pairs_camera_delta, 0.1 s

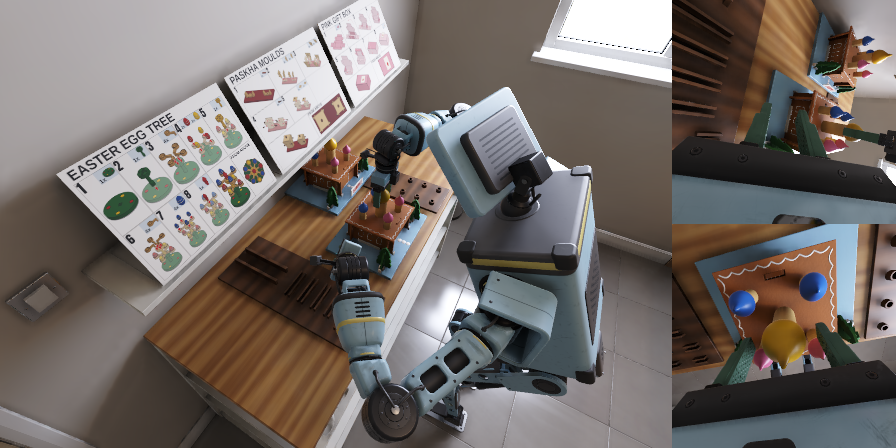R 158 -94 1200, 1 68 73, 51 -63 58, 80. L 12 92 1051, -13 -10 99, 37 -93 -5, 33. Base. Camera 1858, -1 -68 -74

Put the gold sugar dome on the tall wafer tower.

R: position x=+0 y=-4 z=-4 rotation rx=+0.0 ry=+0.1 rz=+0.0 | L: position x=+0 y=+0 z=+0
